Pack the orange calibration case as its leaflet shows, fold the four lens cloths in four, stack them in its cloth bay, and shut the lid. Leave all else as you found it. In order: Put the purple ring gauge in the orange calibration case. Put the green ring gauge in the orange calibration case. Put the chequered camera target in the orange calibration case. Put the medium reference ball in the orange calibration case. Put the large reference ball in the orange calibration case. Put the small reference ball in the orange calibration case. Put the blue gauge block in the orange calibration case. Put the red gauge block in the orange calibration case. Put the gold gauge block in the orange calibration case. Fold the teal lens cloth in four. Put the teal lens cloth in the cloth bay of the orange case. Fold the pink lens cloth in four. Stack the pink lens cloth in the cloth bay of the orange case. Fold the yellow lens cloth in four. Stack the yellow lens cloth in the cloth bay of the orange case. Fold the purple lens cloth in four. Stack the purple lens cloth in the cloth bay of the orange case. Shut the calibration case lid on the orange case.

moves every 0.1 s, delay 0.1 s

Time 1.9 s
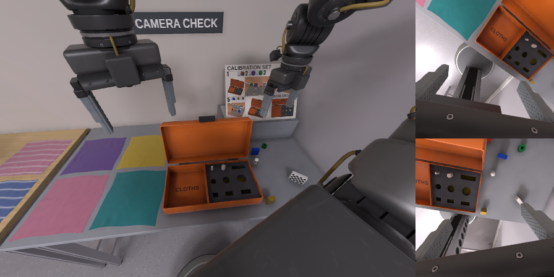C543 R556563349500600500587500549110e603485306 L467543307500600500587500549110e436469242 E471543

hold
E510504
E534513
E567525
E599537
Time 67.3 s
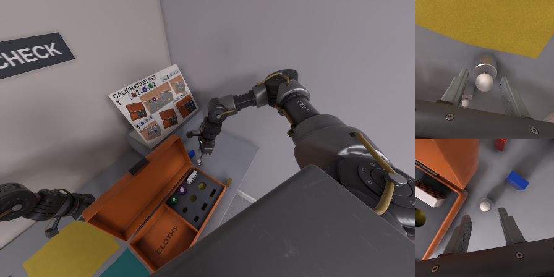C548 R490656356475597495481500598043e562561361 L383667296515597521417500556050e352568232 E470548

R494524499
R495521499
R496516499e493509499
R497511499e493504500
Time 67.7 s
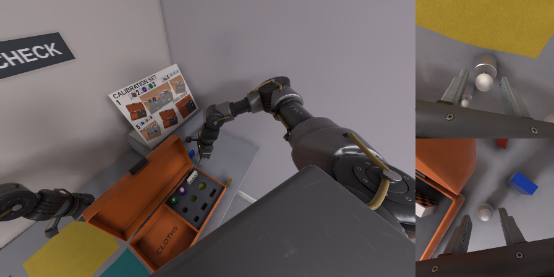C548 R488664356475597494480500598043e559567360 L383667296515597521417500556050e352568232 E470548

hold
R499502500
R500500500
hold
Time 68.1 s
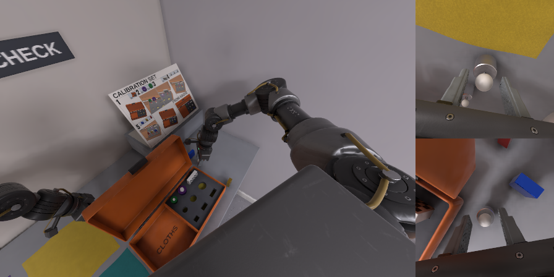C548 R487667356474597495480500598043e557568360 L383667296515597521417500556050e352567232 E470548

hold
R500500500500501500460 L500500499500500500460
R500500500500501500460 L500500499500500500460
R500500500500500500460 L500500500500500500460
R500500499500500500466
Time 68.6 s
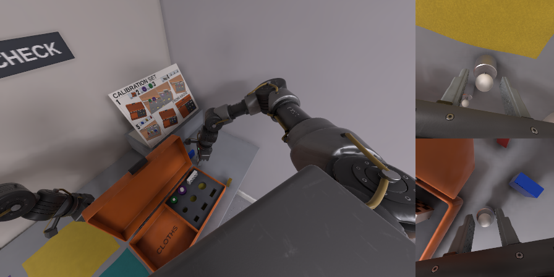C548 R487667356474597495481500598027e557568360 L383667296515597521417500556050e352567232 E470548

hold
hold
R500500500 L500500499500500501460
L500500499500500500471
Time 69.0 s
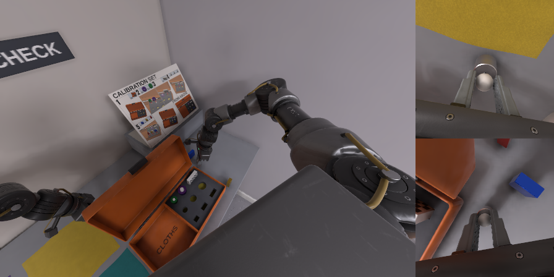C548 R487667356474597495481500598019e557568360 L383667296515597521417500556025e352567232 E470548

L500500500500500500500
L500500500
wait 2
R501491501
R502481502
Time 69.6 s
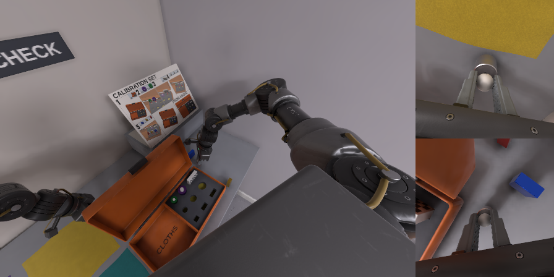C548 R487667356474597495481500598019e557568360 L383667296515597521417500556025e351567232 E470548

R503468502
R505461499500499500500
R509459492500498500500
R513464482500497500500
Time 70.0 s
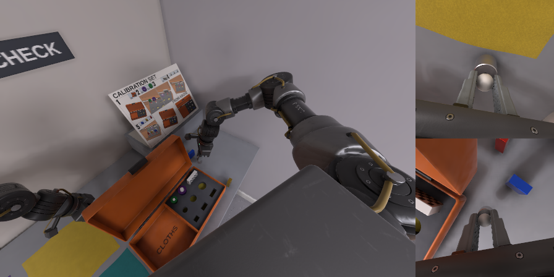C548 R488655356474597495481500598019e562559361 L382667296515597521417500556025e351567232 E470548

R515471472500497500500e516481499
R515479465500496500500e511485499
R511486460500496500500
R507492457499496499500
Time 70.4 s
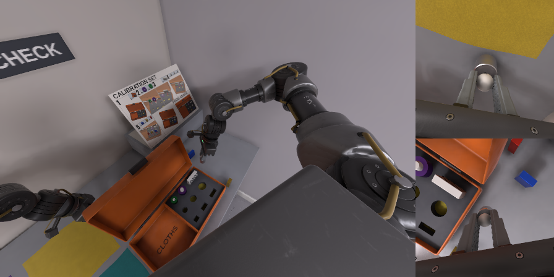C548 R493645347474596495477499597019e566554360 L382667295515597521417500556025e351568232 E470548

R498496456499497499500
R491499455499497500500
R486501456500497500500
R484502457500497500500
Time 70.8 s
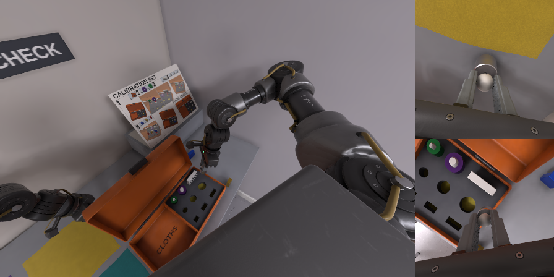C548 R493643330475597493473500596019e561554361 L382667295515597521417500556025e351568232 E470548

R482503457500497500500e450503499
R482505459500497500500
R483508464
R485512471499498500500
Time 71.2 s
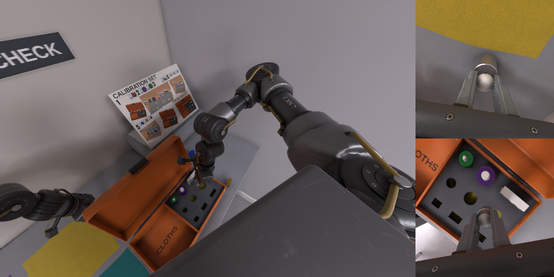C548 R487644313475597492469500595019e543556361 L383667296515597521417500556025e351568232 E470548

R489514481
R494514490
R498509497
hold
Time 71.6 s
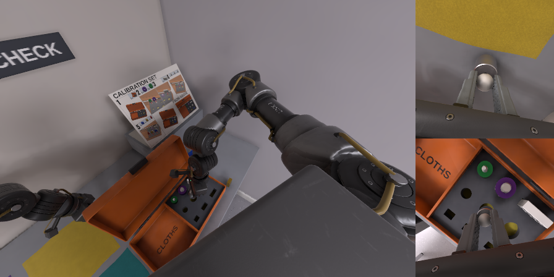C548 R482649305476597491467500595019e532561359 L383667296515597521417500556025e352568232 E470548

hold
hold
hold
R500501500
R500504500
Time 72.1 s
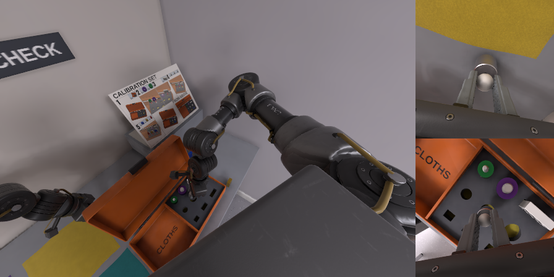C548 R482650305475597491467500595019e532563358 L383667296515597521417500556025e352568232 E470548

R501506500
R501506501
R500506501
R500506500
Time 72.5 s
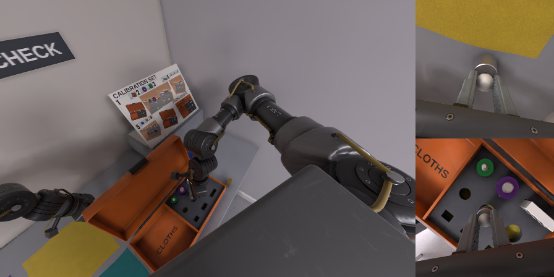C548 R482653305475597491467500595019e533565358 L383667296515597521417500556025e352568232 E470548

R500506499
R500505500501501500500
R500506500
R500506500
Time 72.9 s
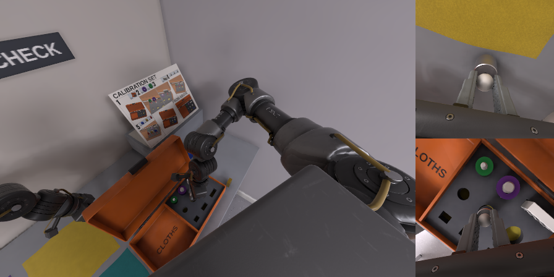C548 R482655305475597492468500595019e533567358 L382667296515597521417500556025e352568232 E470548

R500506500
R500506500
R500506500
R500506499
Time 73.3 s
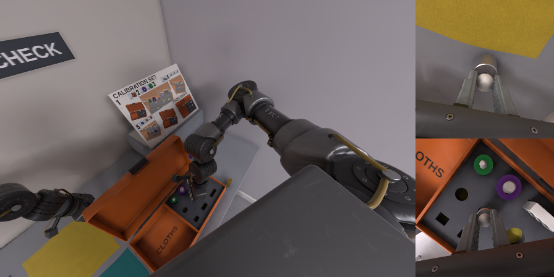C548 R482657305475597492468500595019e533569358 L382667296515597521417500556025e352568232 E470548

R500506500
R501506500
R501506500
R500506500
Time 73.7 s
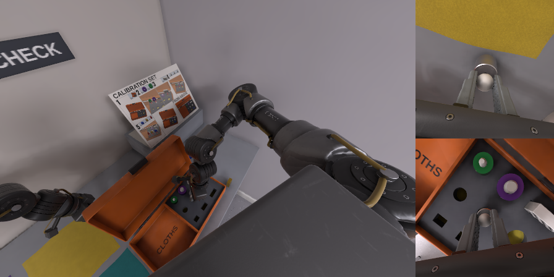C548 R482660305475597492468500595019e534572357 L383667296515597521417500556025e352568232 E470548

R500500500
hold
hold
hold
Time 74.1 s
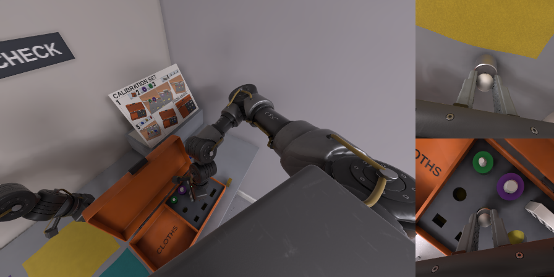C548 R482660305475597492468500595019e534572357 L383667295515597521417500556025e352568232 E470548

hold
hold
R500500500500500500515
hold
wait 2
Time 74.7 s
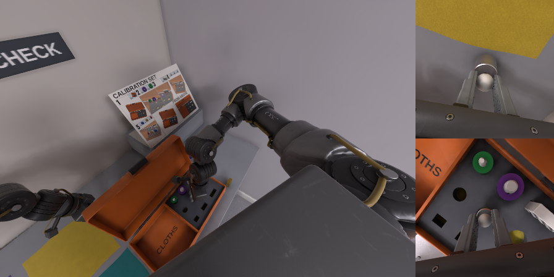C548 R482660305475597492468500595030e534572357 L383667296515597521417500556025e352568232 E470548

R500499499
R502492499
R504482500500499500500
R508471504500498499500
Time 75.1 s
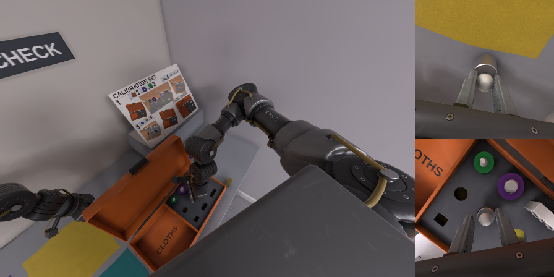C548 R482658305475597492468500595034e533571357 L383667295515597521417500556025e352568232 E470548

R511465508500497499500
R509474508
R505488504
R501498501500499499500
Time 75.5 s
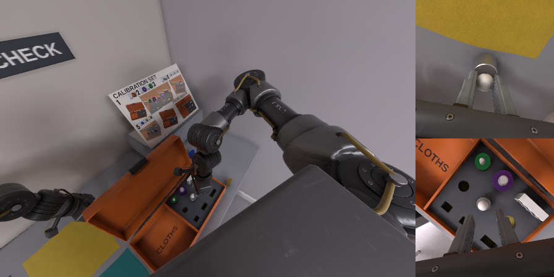C548 R486647307476597492465500594034e536561360 L382667296515597522417500556025e351568232 E470548

R500500500
hold
R504497506500498499500 L500496500
R512490520501494498500 L499488500
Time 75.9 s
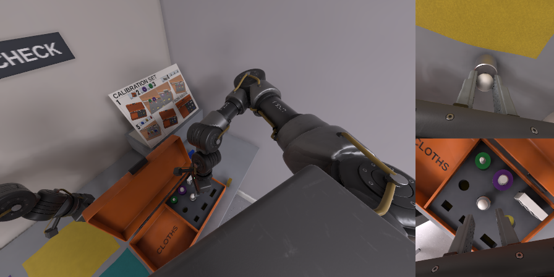C548 R486647307477597491465500594034e536560360 L383667296515597521417500556025e352568232 E470548

R519485533502491497500 L499476500
R523485539502490496500e539477505 L499465500
R524487541502490496500e540479502 L500457499
R523490541502491497500e539484500 L499455499
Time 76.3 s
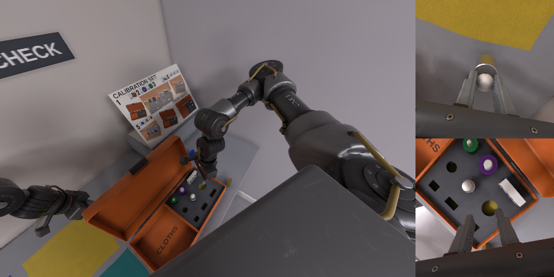C548 R493642319482598491454500589034e548554361 L382658295515597522417500556025e350563231 E470548

R523493542502491497500e538487499 L499455500
R522495543502491497500 L500456500
R520496544502490496500 L501454501
R519499545503490496500 L503455500500501500500
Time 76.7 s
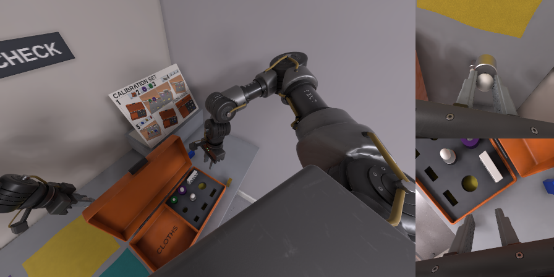C548 R502639336487599492443500582034e562548361 L382640295515597522417500556025e349553228 E470548

R515500546503491496503 L505456499500502500500
R511500547503491497500 L508456499
R507500548503491497500 L510457499499502500500e503472500
R504500548504492497500 L513457499
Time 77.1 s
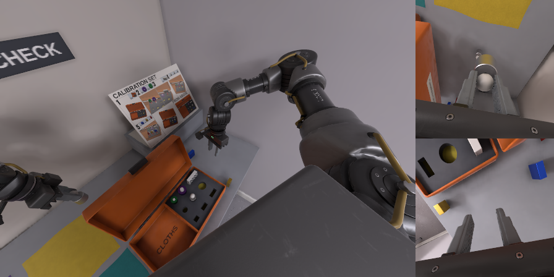C548 R507639354493600493433500574037e568546360 L384623295515596522418500557025e349544226 E470548

R501500548504492497500e486493501 L516458498500502500500
R499500548504492497500 L519459498500502500500
R496499546503492498503 L523463498500503500500
R495500543503493498500 L529467498
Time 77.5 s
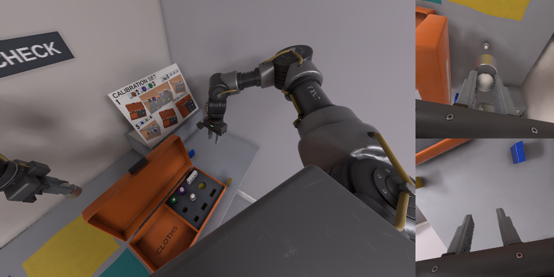C548 R507639373497600497425500566037e564544360 L390606294515597521420500559025e351533226 E470548

R496500536503494498500 L534472498500502499500
R497501527502495498500 L538476498500502499500
R498500517502497499500 L540479498500502500500
R498500508 L542482498500502500500e515479522
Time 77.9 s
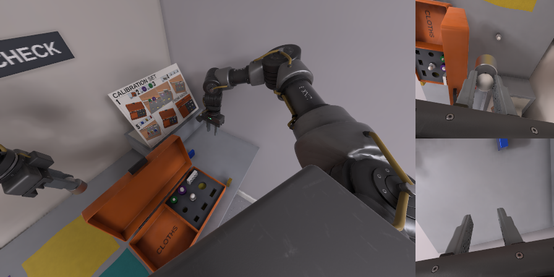C548 R506639386500600499420500560040e556544361 L404596293516597521421500562025e354525230 E470548

L543485499500502500500e517479524
L544488500500502499500e518482525
L544493500499502499500
L544498501500502499500
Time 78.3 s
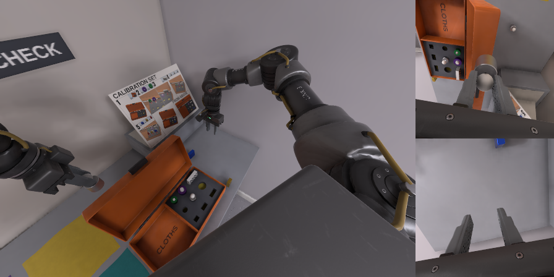C548 R506639387500600500420500560040e555544361 L420591293516597520423500563025e360518240 E470548

L544502501500502500500
L544506501500502500500
L545508501
L544510501500501500500
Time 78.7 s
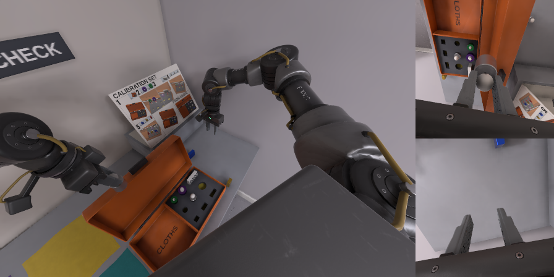C548 R506639387500600500420500560040e555544361 L437592293517597519424500565025e370515253 E470548

L543512501500502500500e533498535
L542514503e535501535
L541516505e537505535
L540518507500501499500e536509533
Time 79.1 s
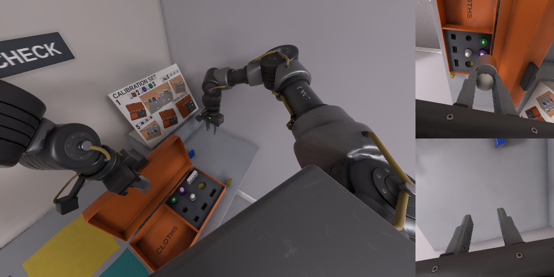C548 R506639387500600500420500560040e555544361 L454597294517597519426500567025e383514267 E470548

L538520510500502499500
L535522513
L532524516501502500500
L530526518
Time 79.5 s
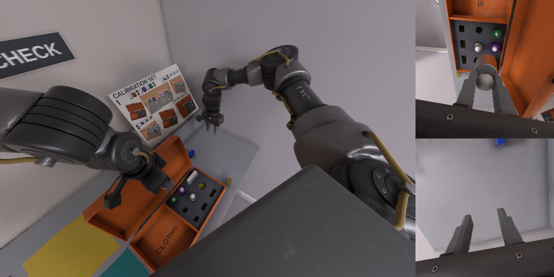C548 R506639387500600500420500560040e555544361 L468605299518597518427501568025e396519279 E470548

L528528518500502500500
L526530518
L524531518501502500500
L523533518
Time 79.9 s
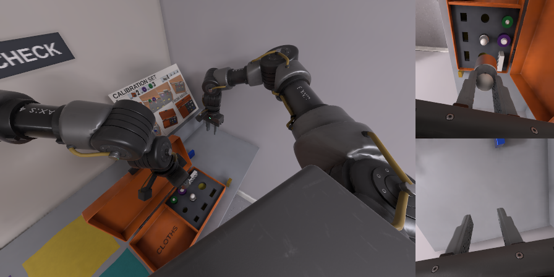C548 R506639387500600500420500560040e555544361 L480618307518597518429500570025e411532289 E470548

L521534518
L519535518500501500500
L517536518500502500500
L515537518
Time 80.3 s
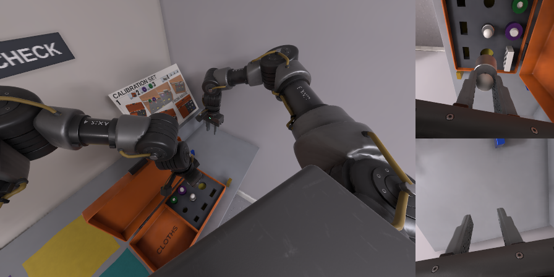C548 R506639387500600500420500560040e555544361 L488630313518597518430500571025e417540293 E470548

L512537516
L509536514e514525504
L506530511
L504522508
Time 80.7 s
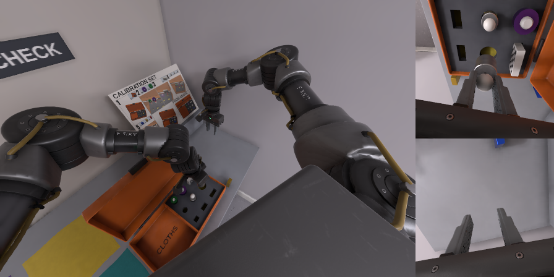C548 R506640387500600500420500560040e555544361 L492645319518597517430500572025e424552295 E470548

L502514504
hold
hold
hold
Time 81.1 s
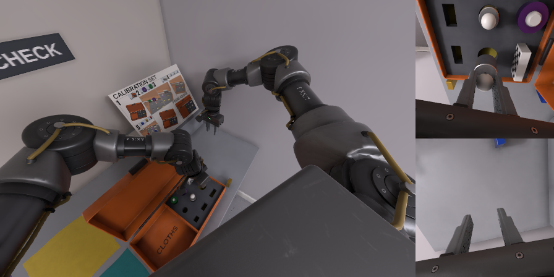C548 R506640387500600500420500560040e555544361 L493650320519597518430500572025e426557296 E470548

L500500500
L500500500
L500502500
L500504500
L500505500
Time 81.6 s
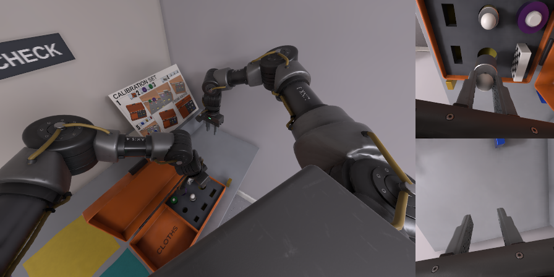C548 R506640387500600500420500560040e555544361 L493651321519597518430500572025e426557296 E470548

L500505499
L499505499
L499506499
L500506500
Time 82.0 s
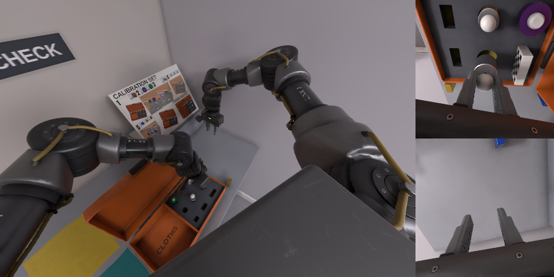C548 R506640387500600500420500560040e555544361 L493653320518597518430500572025e427559296 E470548

L500505500
L500505500
L500505500
L500505500
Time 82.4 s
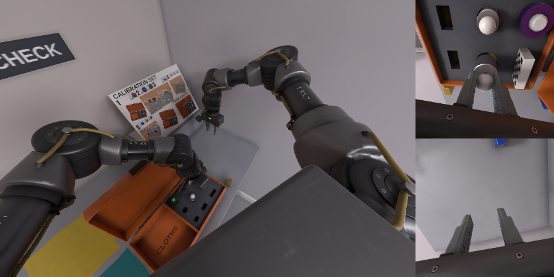C548 R506640387500600500420500560040e555544361 L493655320519597518430500572025e427561296 E470548

L500505500
L500506499
L500506499
L500505500
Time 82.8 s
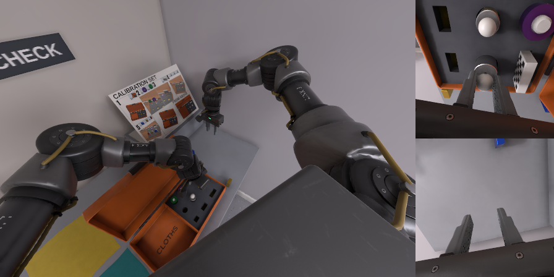C548 R506640387500600500420500560040e555544361 L493658320518597518430500572025e427563295 E470548

L500505500
L500505500
L500505499
L500505499
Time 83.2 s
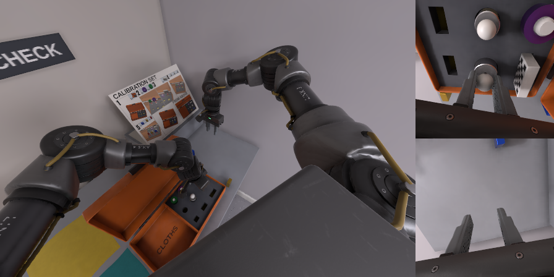C548 R506640387500600500420500560040e555544361 L493660321518597518430500572025e427564295 E470548

L500505499
L500499500
hold
hold
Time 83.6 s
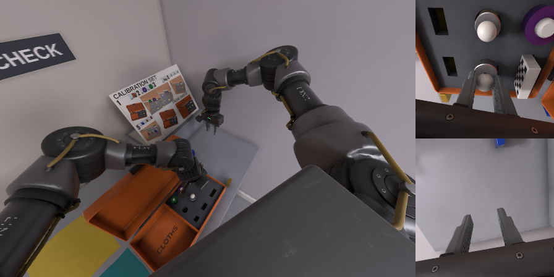C548 R506640387500600501420500560040e555544361 L493660321519597518430500572025e427565295 E470548

hold
hold
hold
L500500499500500500515
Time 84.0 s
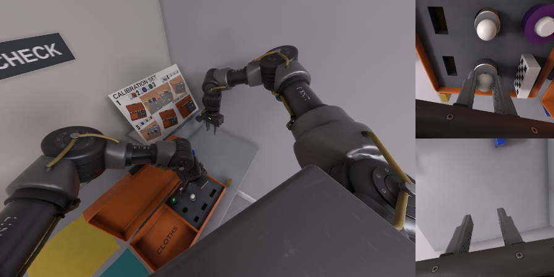C548 R506640387500600500420500560040e555544361 L493660321519597518430500572025e428564295 E470548

hold
hold
hold
hold
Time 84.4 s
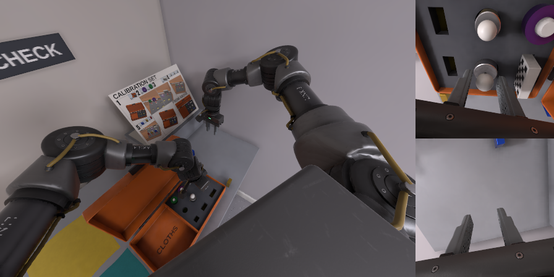C548 R506640387500600500420500560040e555544361 L493660320518597518430500572040e428564295 E470548

hold
L499496500
L498488498
L496477496
L492465492500499500500
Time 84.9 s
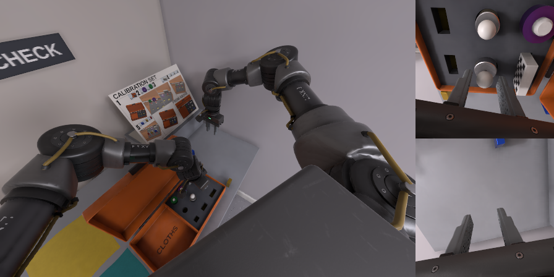C548 R506640387500600500420500560040e555544361 L493656320519597518430500572040e426561295 E470548

L490464491
L493476494499499500500
L498491498499499500500
hold
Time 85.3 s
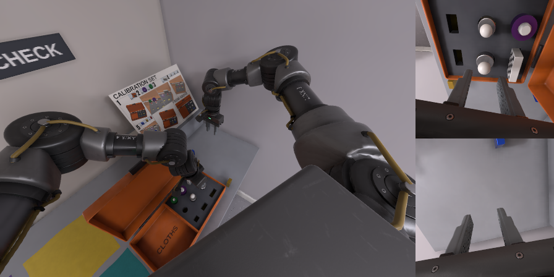C548 R506640387500600500420500560040e555544361 L490646318518597518430500571040e423555295 E470548

hold
L493485492499497502500
L486470484498493503500
L480460477498491503500
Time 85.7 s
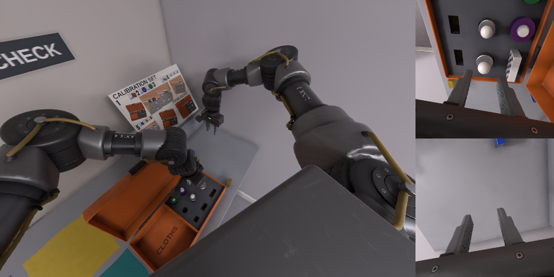C548 R506640387500600500420500560040e554544360 L489643316517597517428500569040e422553295 E470548

L478462475497491502500
L476463475497492502500
L475464475497492502500
L473463477497490503500e483463488
